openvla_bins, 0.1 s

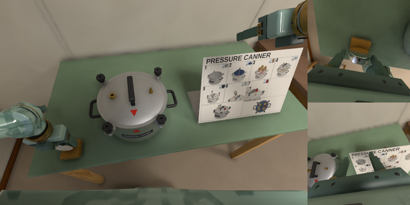R 273 -187 394, -16 -21 96, 97 -19 12, 60. L -345 162 546, 0 56 83, 99 -11 8, 76. Base. Head 0 56. Camera 621, 0 -56 -83

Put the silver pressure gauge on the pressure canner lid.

128 128 128 128 128 128 139 129 128 129 128 128 128 176 128 128 128 128 128
